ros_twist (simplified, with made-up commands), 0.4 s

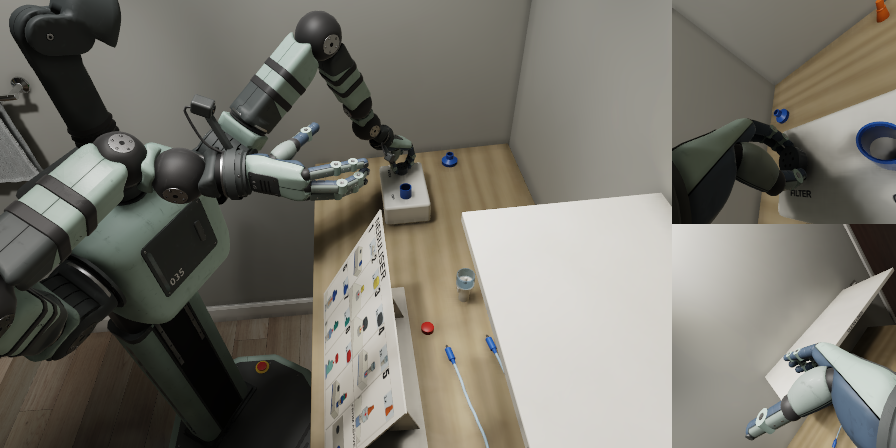R 427 86 1379, 39 92 -2, 91 -39 -11, 81, tips 13 -10 103, 18 89 104, 3 90 105, -11 90 102. L 265 627 891, -1 0 -100, -43 -90 0, 28, tips 14 -20 104, 20 -59 105, 5 -60 105, -9 -34 50. Base. Camera 717 -341 1755, -42 57 -70, 87 48 -12

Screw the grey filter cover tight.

right_twist: {linear: {x: 0.000, y: 0.000, z: 0.000}, angular: {x: 0.00, y: 0.00, z: 0.00}}
right_gripper: {position: 0.081}
right_thumb: {thumb_x: 0.000, thumb_y: 0.000, thumb_z: 0.000}
right_index: {index_x: 0.000, index_y: 0.000, index_z: 0.000}
right_middle: {middle_x: 0.000, middle_y: 0.000, middle_z: 0.000}
right_ring: {ring_x: 0.000, ring_y: 0.000, ring_z: 0.000}
left_twist: {linear: {x: 0.003, y: 0.001, z: -0.001}, angular: {x: 0.00, y: -0.01, z: -2.03}}
left_gripper: {position: 0.013}
left_thumb: {thumb_x: 0.000, thumb_y: 0.000, thumb_z: 0.000}
left_index: {index_x: 0.000, index_y: 0.000, index_z: 0.000}
left_middle: {middle_x: 0.000, middle_y: 0.000, middle_z: 0.000}
left_ring: {ring_x: 0.000, ring_y: -0.004, ring_z: -0.006}
cmd_vel: {linear: {x: 0.000, y: 0.000}, angular: {z: 0.000}}
